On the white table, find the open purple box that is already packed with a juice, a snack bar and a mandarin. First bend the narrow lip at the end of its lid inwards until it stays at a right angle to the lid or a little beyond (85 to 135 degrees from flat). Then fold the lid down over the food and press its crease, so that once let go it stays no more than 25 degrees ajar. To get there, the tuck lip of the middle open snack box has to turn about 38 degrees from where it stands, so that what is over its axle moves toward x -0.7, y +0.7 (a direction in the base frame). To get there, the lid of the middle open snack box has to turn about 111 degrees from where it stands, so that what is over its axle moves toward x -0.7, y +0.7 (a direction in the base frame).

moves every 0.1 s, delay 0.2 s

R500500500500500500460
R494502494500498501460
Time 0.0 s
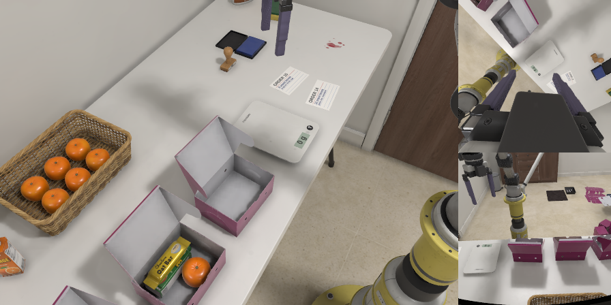C550 R521623424500600500474500597080e579567381

R485506484500494503460
R475510474500491505460
R467512467499490505460
R463513463499490506464
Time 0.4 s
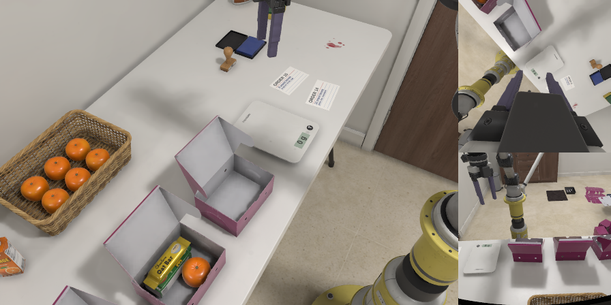C550 R517625420497600500469499595043e579566379

R463515461499490506500
R464516461500489506500
R463516462499489506500
R463516462499489506500
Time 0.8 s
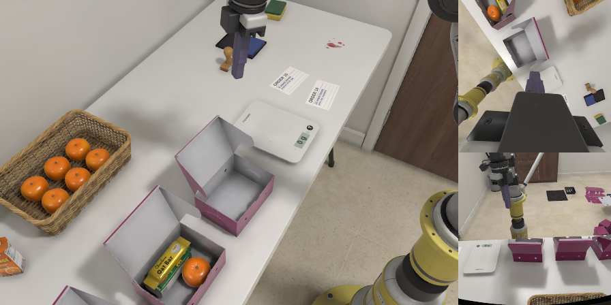C550 R501631403489599498455497589000e574567374

R464518462499490506500
R464518462499490506500
R464518463499489506500
R464519463499489506500
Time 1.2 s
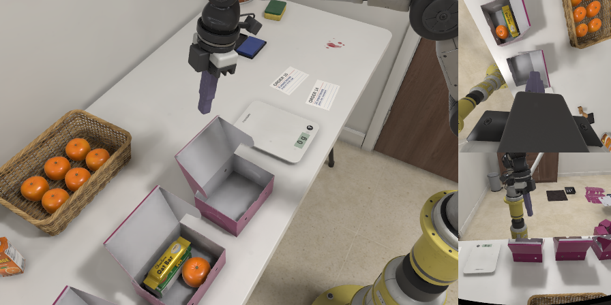C550 R485639386481598494441493581000e567570368

R465521463500490506500
R465522463500490506500
R465523464499489507500
R466524464499489507500
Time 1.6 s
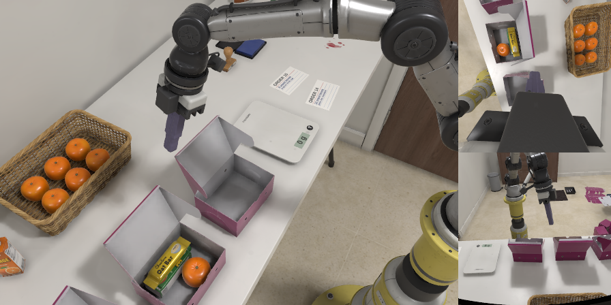C550 R470647370474596491430488570000e558576363

R467525465499490506500
R472524470499490505500
R479519478499491505500
R487511486499494504500
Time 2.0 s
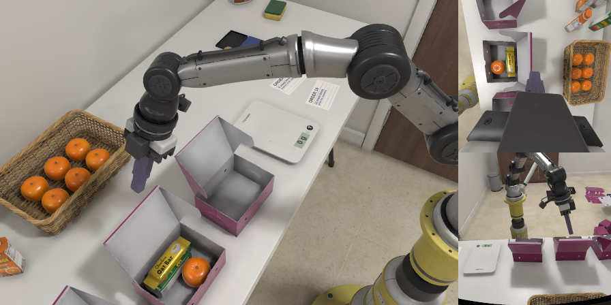C550 R455658354468594485421482558000e548586358

R495504495500497502500
R499501499500499501500
hold
hold
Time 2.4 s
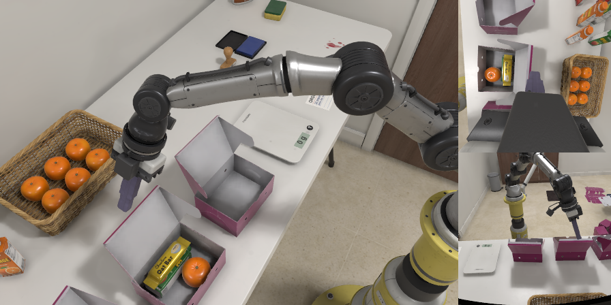C550 R450662349466592482417479552000e544591356

R502503500
R504509499
R505512498
R505512497
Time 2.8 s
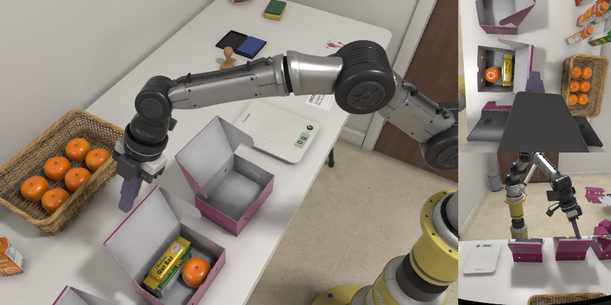C550 R451663349465592481417479552000e544591356

R504511497
R503509498
R502506499
hold
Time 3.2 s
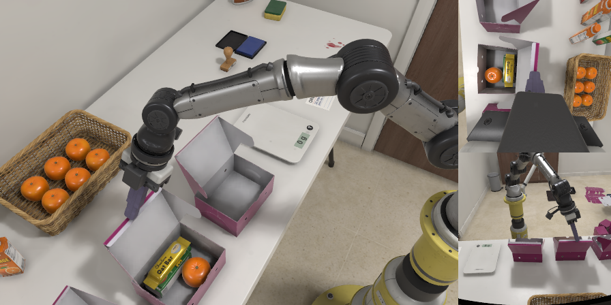C550 R453668348465592481417479552000e545590355

R499499501
R495494503
R490494507
R486499509
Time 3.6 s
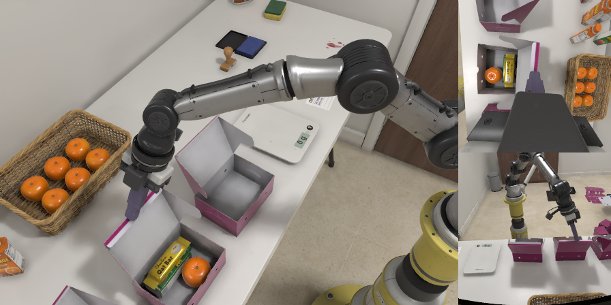C550 R453668348465592481417479552000e545590355

R489508507
R497514502
R502512499
R502506499
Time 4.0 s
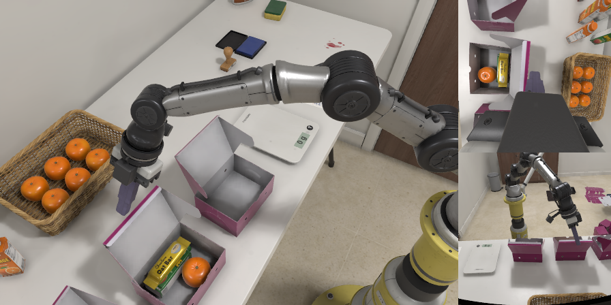C550 R448669351465592481417479552000e541596357

hold
hold
R501499499
R506497496
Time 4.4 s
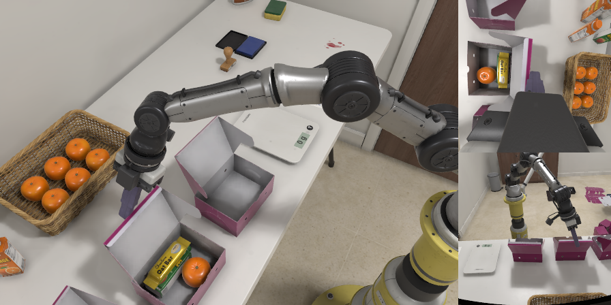C550 R449672351465592481417479552000e541596357

R514496491
R524499484501500498500
R532503479502501496500
R535508477504501493500
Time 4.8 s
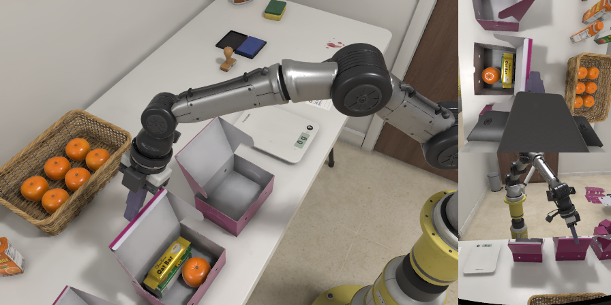C550 R453671348465592482417479552000e543592356

R535514478505501491500
R531522481505502490500
R524528485506502489500
R514532491506501488500
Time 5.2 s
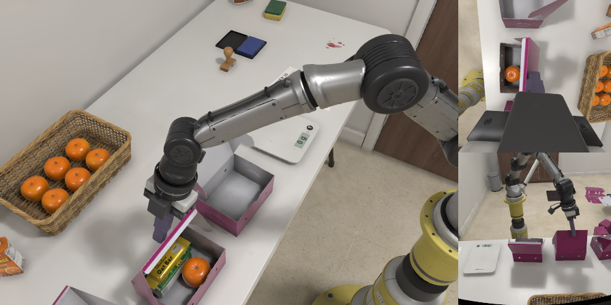C550 R468675338475596488416485552000e549584349

R503532499506501488500
R494530509506501489500
R487525516505500491500
R482518517503500495500
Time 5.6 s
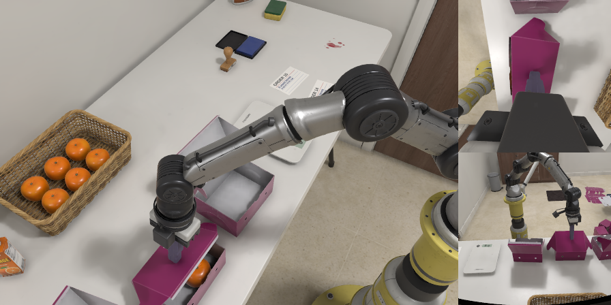C550 R472689336492600498416494553000e544592344

R481512515
R486509510
R492508505
R496505502
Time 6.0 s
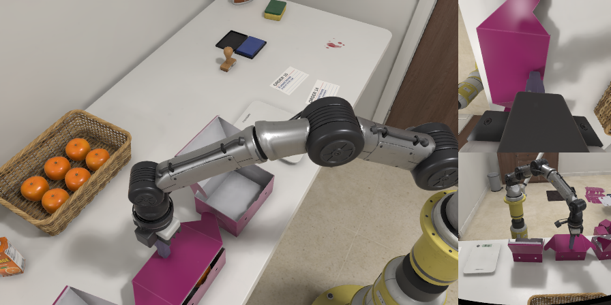C550 R465696343499600501415498553000e535607346

hold
hold
R499493501
R499481500500500500540
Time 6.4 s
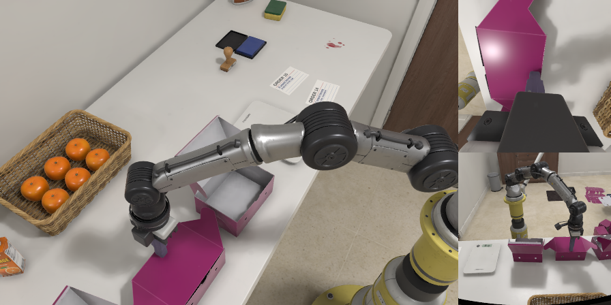C550 R464697343498600501415498553000e534610346

R499466500500500501540
R500459499500500501540
R501455500500500500540
R501456500500500499540
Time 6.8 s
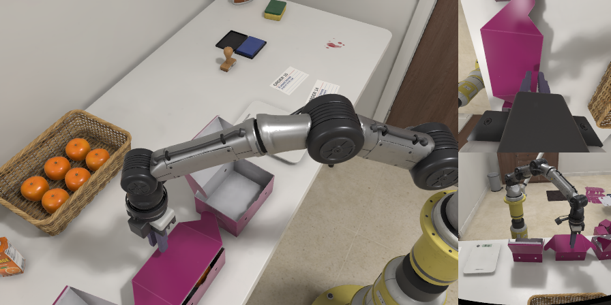C550 R464687343498600501415497553021e535606346

R500463500500500500538
R500474499
R501487499
hold
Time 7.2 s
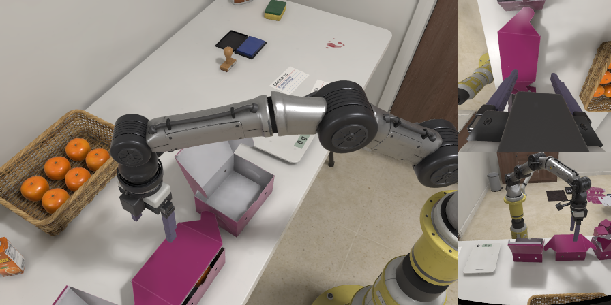C550 R464669343497600501415497553078e538600346

hold
hold
hold
hold
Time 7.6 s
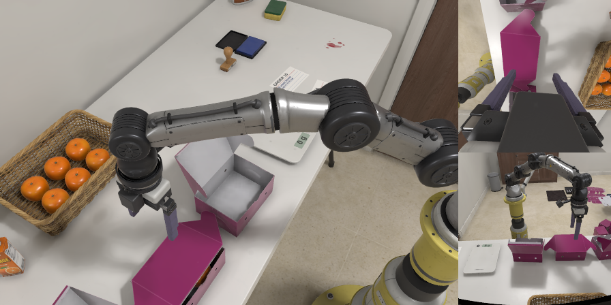C550 R464667343498600501415497553080e539599346

hold
hold
hold
hold
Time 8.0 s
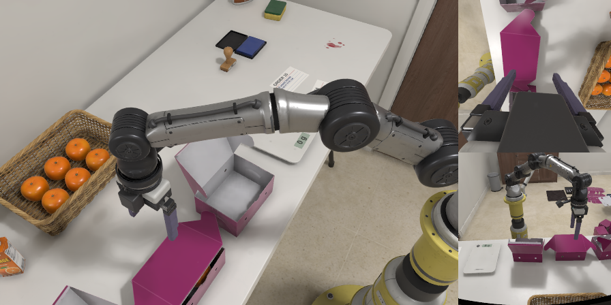C550 R464668343498600501415497553080e538600346

hold
hold
hold
hold
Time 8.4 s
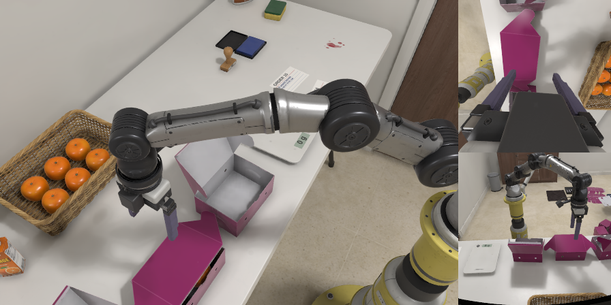C550 R464668343498600501415497553080e538600346

done
